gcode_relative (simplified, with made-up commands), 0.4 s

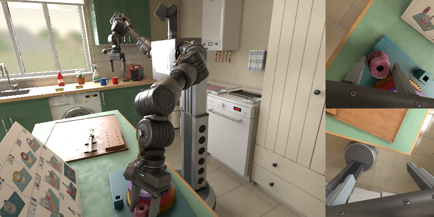R 372 -227 347, 0 0 -100, 50 -87 0, 110. L 555 747 85, 28 12 -95, 41 -91 0, 55. Base. Camera 653 1111 482, -40 -87 -31, -90 43 -4

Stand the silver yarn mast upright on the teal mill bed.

T2 G91 G1 X-7.8 Y-10.3 Z66.5 A1.7 B2.5 C-3.2 S55.1
